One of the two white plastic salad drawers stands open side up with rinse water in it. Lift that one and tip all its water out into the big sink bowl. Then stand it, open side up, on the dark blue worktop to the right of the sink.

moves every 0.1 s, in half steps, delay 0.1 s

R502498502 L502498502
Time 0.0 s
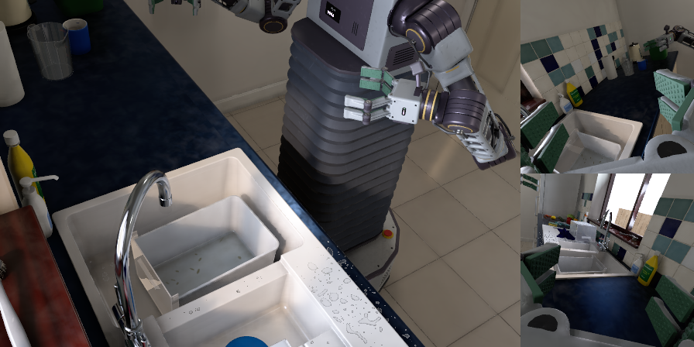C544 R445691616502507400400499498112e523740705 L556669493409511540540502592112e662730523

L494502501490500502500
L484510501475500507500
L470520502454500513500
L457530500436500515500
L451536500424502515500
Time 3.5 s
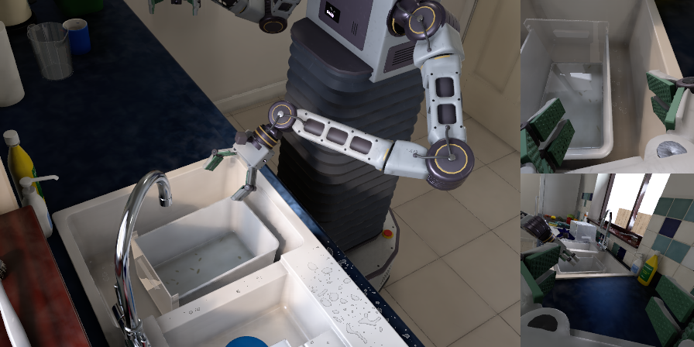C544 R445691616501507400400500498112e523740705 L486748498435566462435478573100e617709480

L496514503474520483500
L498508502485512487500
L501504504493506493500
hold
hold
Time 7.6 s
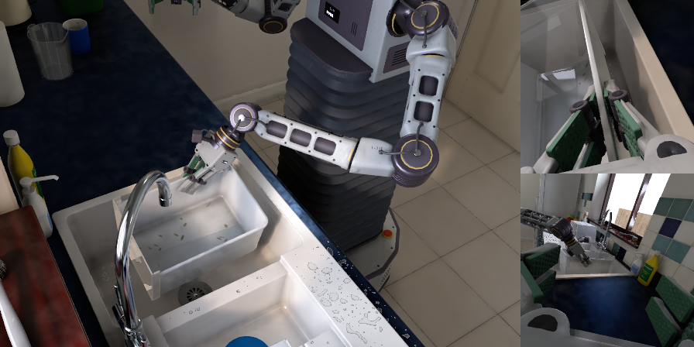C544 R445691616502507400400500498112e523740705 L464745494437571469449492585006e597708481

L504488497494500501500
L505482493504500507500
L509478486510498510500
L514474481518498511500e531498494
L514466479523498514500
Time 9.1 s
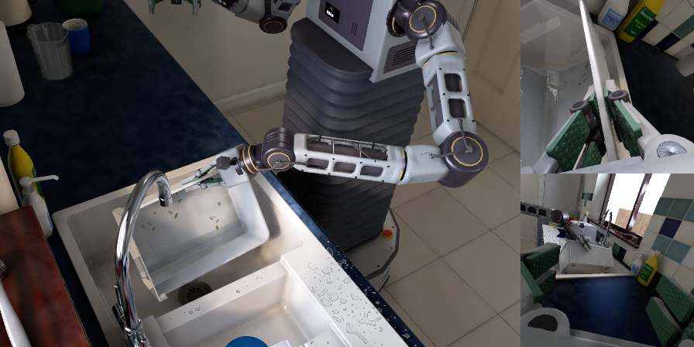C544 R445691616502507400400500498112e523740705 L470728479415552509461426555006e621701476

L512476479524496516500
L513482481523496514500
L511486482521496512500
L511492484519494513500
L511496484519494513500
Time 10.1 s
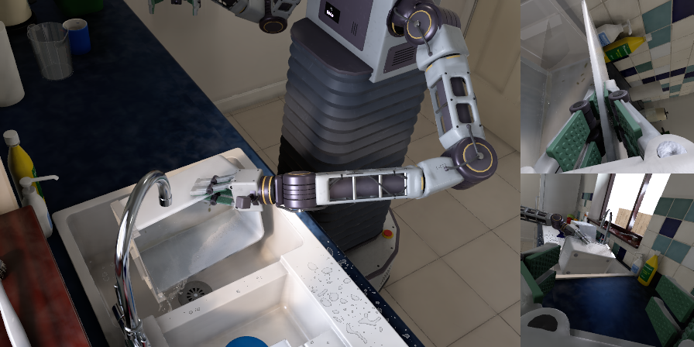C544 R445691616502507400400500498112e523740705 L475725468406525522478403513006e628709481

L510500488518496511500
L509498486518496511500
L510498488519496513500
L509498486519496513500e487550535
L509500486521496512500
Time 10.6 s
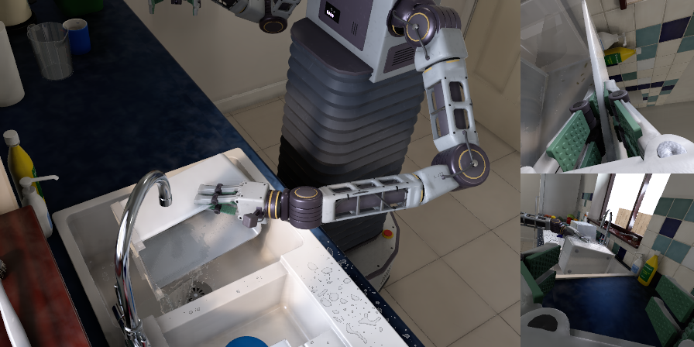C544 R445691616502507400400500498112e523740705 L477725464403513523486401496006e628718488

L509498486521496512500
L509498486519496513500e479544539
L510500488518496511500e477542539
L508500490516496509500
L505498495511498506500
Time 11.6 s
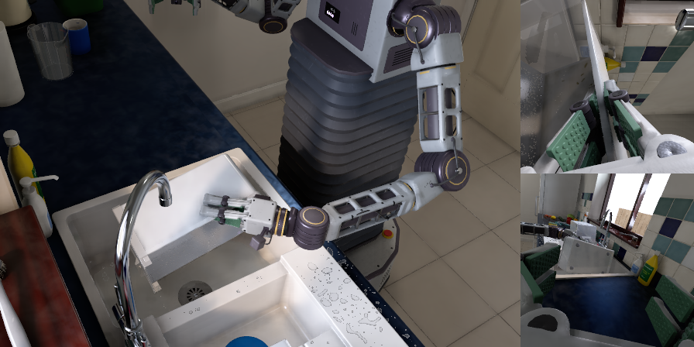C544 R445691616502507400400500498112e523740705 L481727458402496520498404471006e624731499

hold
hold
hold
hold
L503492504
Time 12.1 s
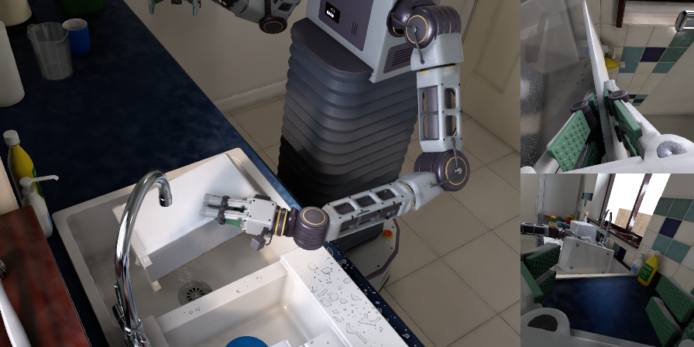C544 R445691616502507400400500498112e523740705 L481727458402495520499405470006e624731499

L503490504503500504500
hold
hold
hold
hold
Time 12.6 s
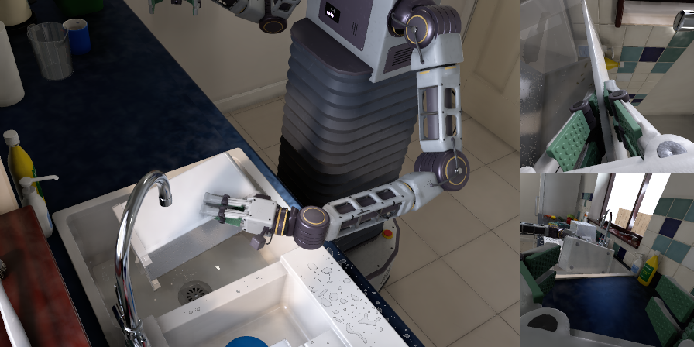C544 R445691616502507400400500498112e523740705 L481726458402494520499405469006e624731499

hold
hold
hold
hold
hold
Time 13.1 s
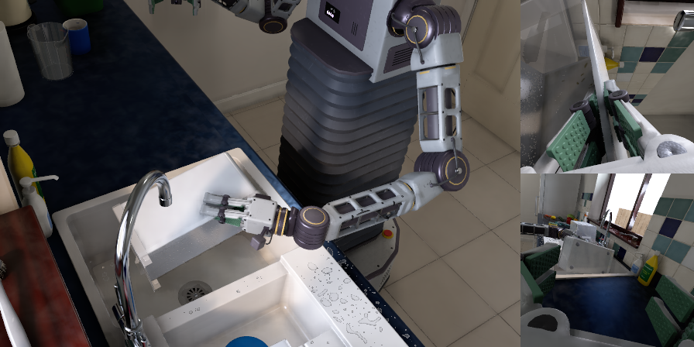C544 R445691616502507400400500498112e523740705 L481726458402495520499405469006e624731499

hold
hold
hold
hold
hold
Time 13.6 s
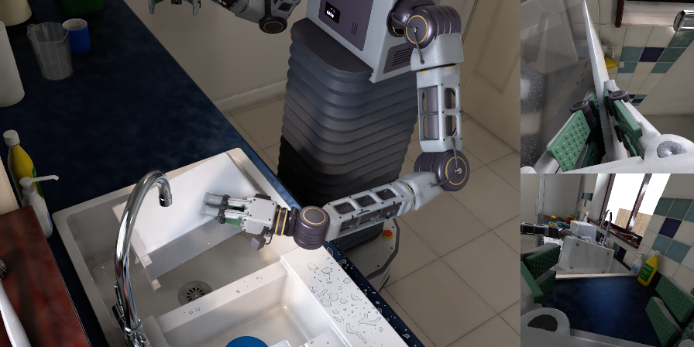C544 R445691616502507400400500498112e523740705 L481726458402495520499405469006e624731499

hold
hold
hold
hold
hold
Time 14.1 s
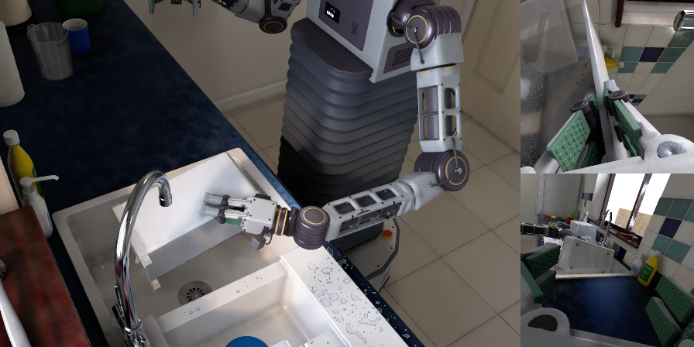C544 R445691616502507400400500498112e523740705 L481726458402495520499405469006e624731499

hold
L498482513494502499500
L495466526485502495500
L493452536476502493500
L491446545469506490500
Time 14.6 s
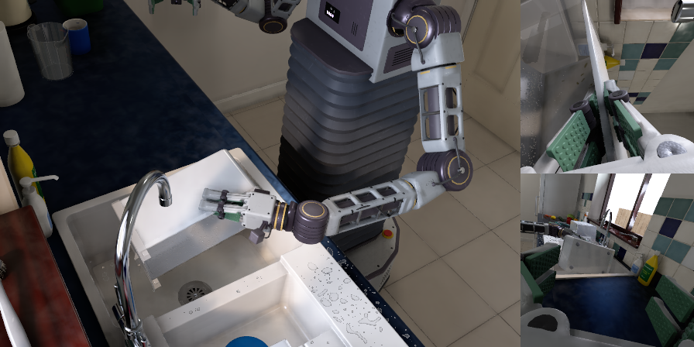C544 R445691616502507400400500498112e523740705 L480723461402498520496403475006e626729497

L489440545467506490500e513432444
L489440545467506490500e509426443
L491440547467506488500e500428451
L491440547467506488500e494432458
L488442549467506490500e483442467
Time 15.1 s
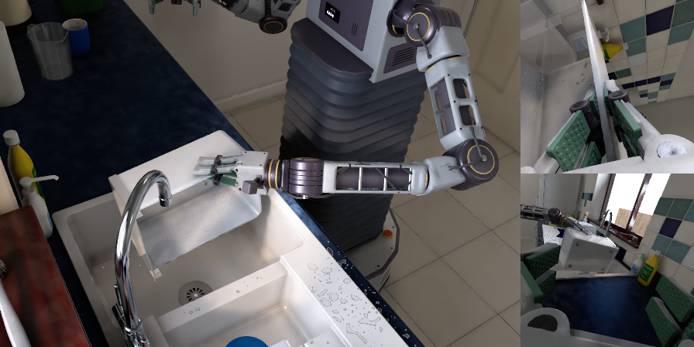C544 R445692616502507400400500498112e523740705 L477709473404518521484402507006e631709482

L486448552467506490500e473460475
L482454555467506490500
L479460555467506488500
L475466560467508488500
L471472561465508489500
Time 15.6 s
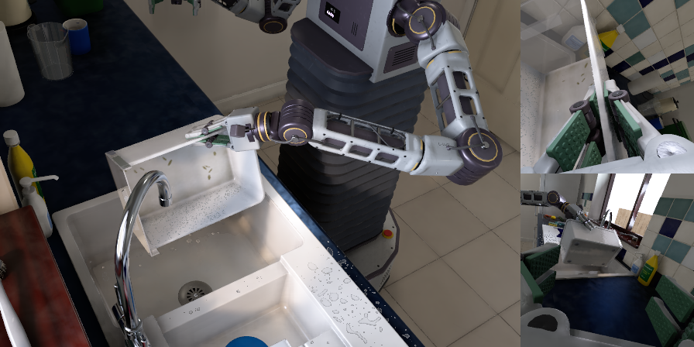C544 R445691616502507400400500498112e523740705 L473698486408534518474411536006e624698475

L469480561465506489500
L468484566467506488500
L465490568467506488500
L461494569467506488500
L459500569467506486500
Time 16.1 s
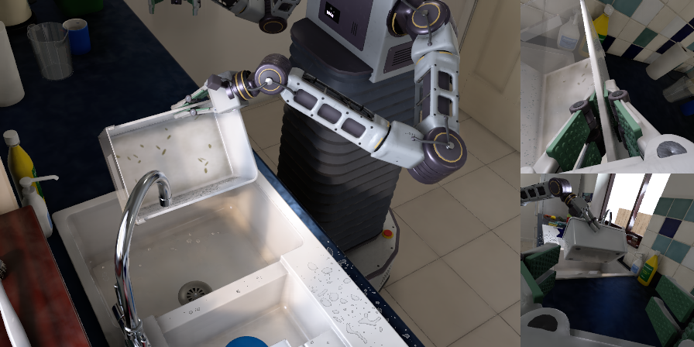C544 R445691616501507400400500498112e523740705 L463693504415552506464434567006e603698475

L459502571467506486500
L457506578467506486500
L453512583467506486500
L452516587467506486500
L453520589469506488500
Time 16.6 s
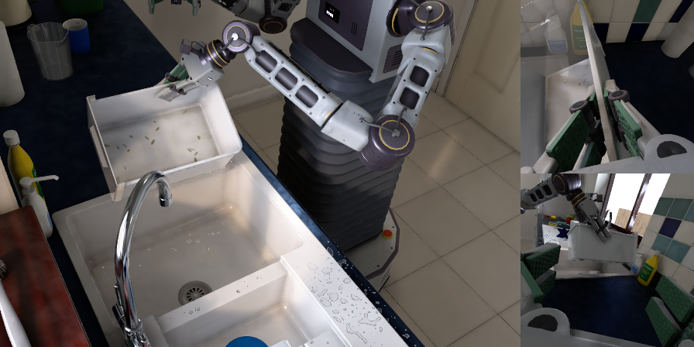C544 R445691616501507400400500498112e523740705 L450696525423563491460464585006e576695483

L453526591473508489500
L457530588478506492500
L458534586480506494500
L458538586482506493500
L458538586483506495500
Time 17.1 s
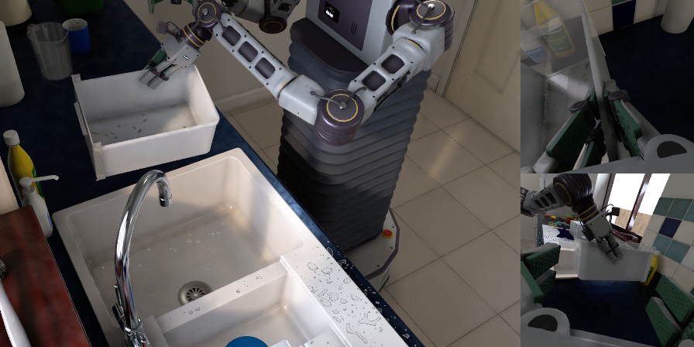C544 R445692616502507400400500498112e523740705 L437704547429567479462488592006e552692499

L460542586483504495500
L466550572485504495500
L475558556489504496500
L488558531
L500550512498502500500
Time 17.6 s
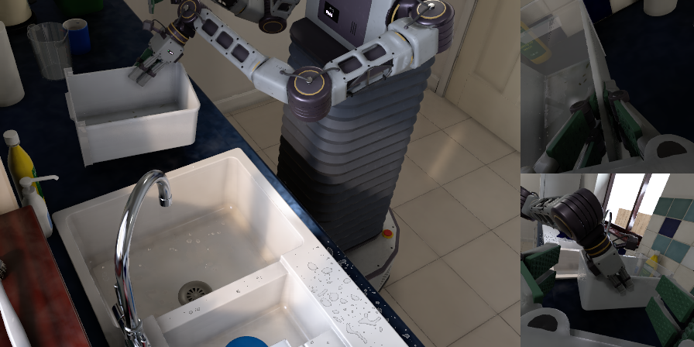C544 R445692616502507400400500498112e523740705 L424719571432567472466505594006e538692519

L504538501
L505522497
L504508499
hold
L504500499
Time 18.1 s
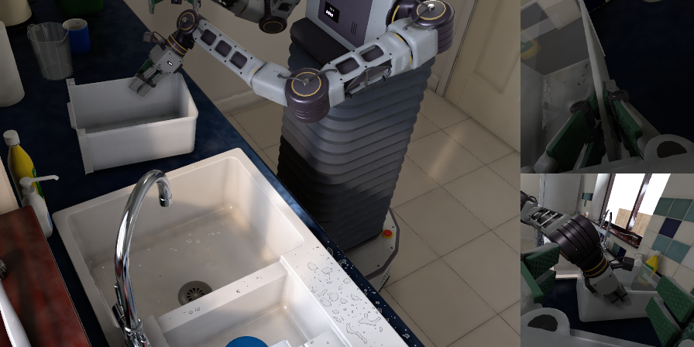C544 R445691616502507400400500498112e523740705 L424728573432568471467506594006e538695522

hold
L504500497498498500533
hold
hold
hold
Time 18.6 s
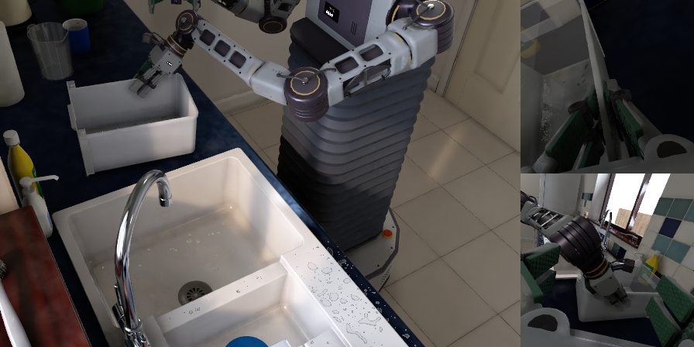C544 R445692616502507400400500498112e523740705 L424729573433569470466508594009e538695522

hold
hold
L504496499500500502511
L510482500
L519462502502502502529
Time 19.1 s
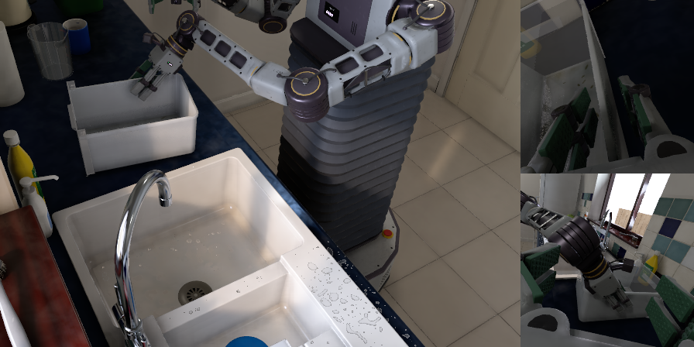C544 R445692616502507400400500498112e523740705 L424729573432568470466507594039e538695522

L528440507503502504500
L536424507503502504524
L540416508503504504500
L543412510503504505529
L540414508505504505500
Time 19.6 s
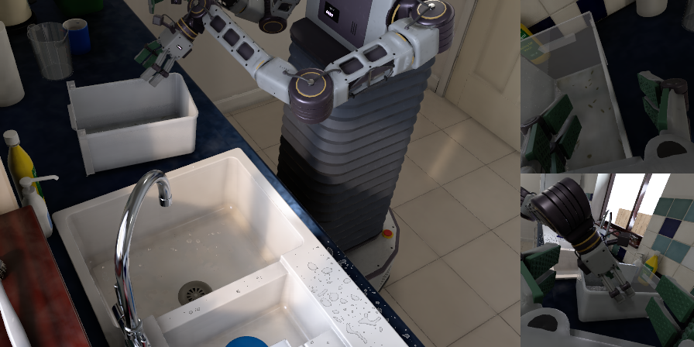C544 R445691616502507400400500498112e523740705 L432713574430566474468504595089e540691516

L538420509505502503515
L532438506502502502500
L521454504500502502500
L513474502
L506486501
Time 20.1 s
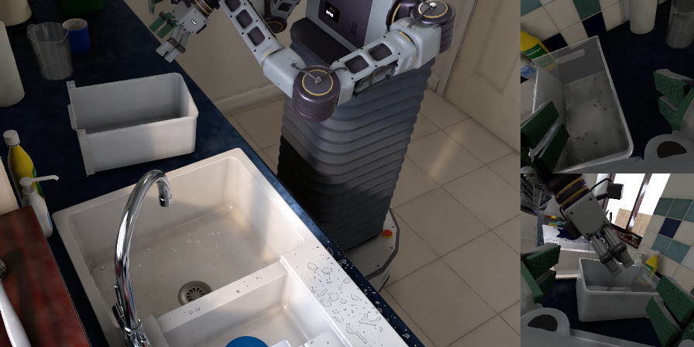C544 R445691616502507400400500498112e523740705 L440695576427564478471500596111e541686511

hold
hold
hold
hold
hold
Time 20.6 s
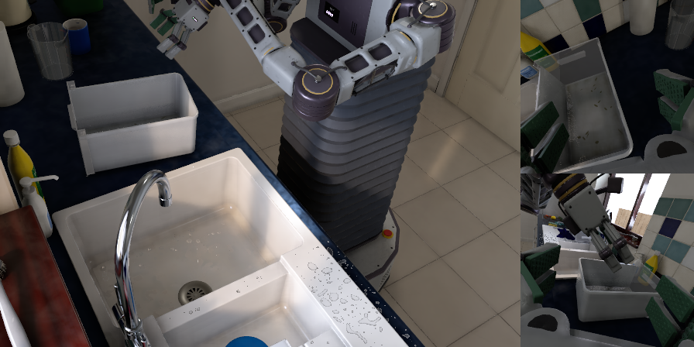C544 R445692616502507400400500498112e523740705 L441694576427564478471500596111e541685511

L505498497
hold
hold
hold
hold
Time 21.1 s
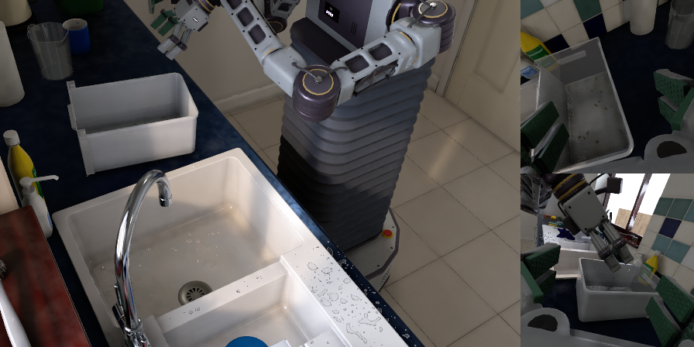C544 R445691616502507400400500498112e523740705 L441694576427564478471500596111e541686511

hold
hold
hold
hold
hold
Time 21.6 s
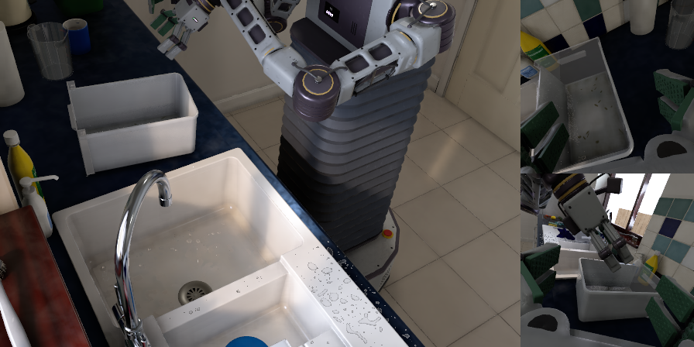C544 R445692616502507400400500498112e523740705 L441694576427564478471500596111e541686511

hold
hold
hold
hold
hold
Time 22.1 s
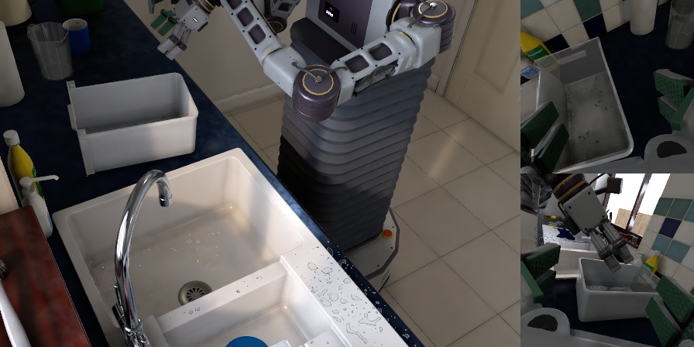C544 R445692616502507400400500498112e523740705 L441694576427564478471500596111e541686511

hold
hold
hold
hold
hold
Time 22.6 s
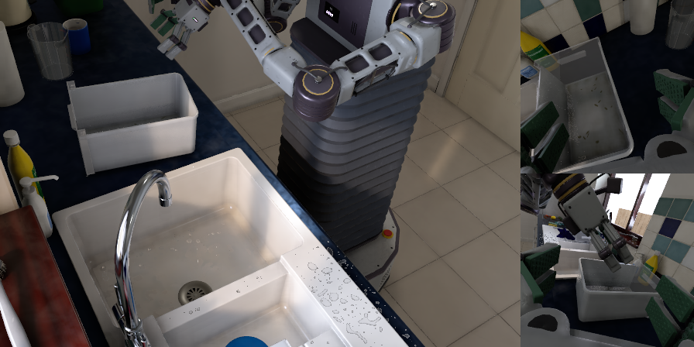C544 R445692616502507400400500498112e523740705 L441694576427564478471500596111e541686511

done
